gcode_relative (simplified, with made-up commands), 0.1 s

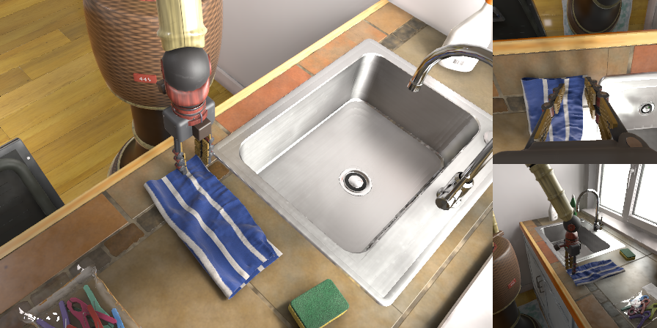R 492 166 203, -3 3 -100, -72 69 4, 44. Camera 1060 248 1006, -58 4 -81, -6 99 9

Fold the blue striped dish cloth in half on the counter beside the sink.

G91 G1 X5.1 Y3.3 Z16.9 A0.0 B-0.1 C-0.2 S84.3
